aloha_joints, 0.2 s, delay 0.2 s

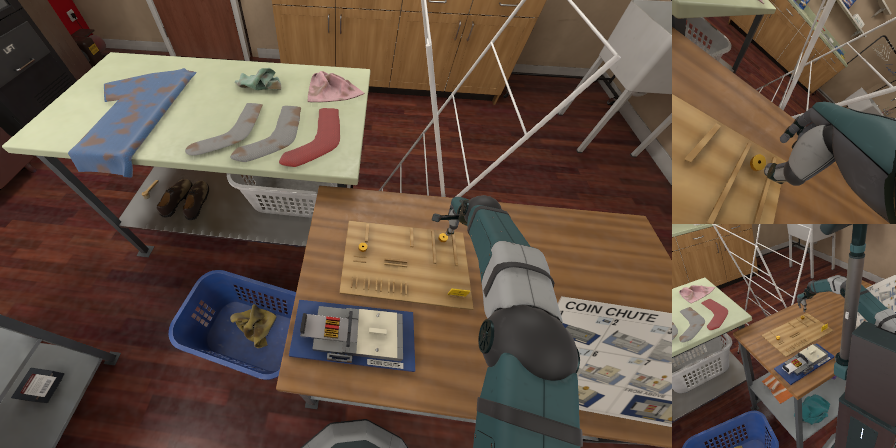R joints -68 70 49 24 0, 331 723 96, 0 0 -100, 37 93 0, 24, tips 15 19 124, 16 74 125, 6 43 74. Torso joints 684. Base. Head 85 55. Camera -54 245 826, 5 57 -82, 100 -9 0
[-1.192, 1.228, 0.857, 0.414, -0.001, 0.25, 0.015, 0.019, 0.124, 0.016, 0.074, 0.125, 0.006, 0.043, 0.074, 0.684, 0.000, 0.000, 0.000, 1.482, 0.958]

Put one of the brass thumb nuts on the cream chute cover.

[-1.188, 1.349, 0.790, 0.359, -0.003, 0.26, 0.015, 0.019, 0.124, 0.016, 0.074, 0.125, 0.006, 0.044, 0.074, 0.684, 0.000, 0.000, -0.001, 1.481, 0.959]
